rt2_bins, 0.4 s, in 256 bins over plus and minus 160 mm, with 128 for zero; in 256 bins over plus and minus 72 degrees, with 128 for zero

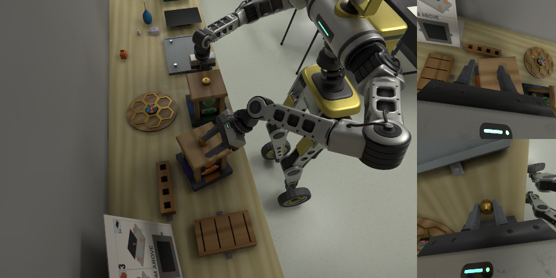R 473 -245 52, 0 0 -100, -100 0 0, 28. L 547 260 257, 71 0 -71, 0 -100 0, 50. Base. Camera 624 685 972, -10 -53 -84, -98 19 -1

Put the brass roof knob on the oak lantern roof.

0 129 144 198 128 128 129 254 128 128 128 128 128 128 138 128 128 128
